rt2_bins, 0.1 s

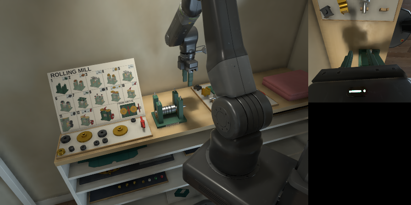R 432 -247 155, 0 0 -100, -91 40 0, 41. Camera -110 457 629, 63 -55 -55, -70 -71 -9

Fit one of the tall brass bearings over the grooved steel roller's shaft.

0 126 108 120 127 128 133 159
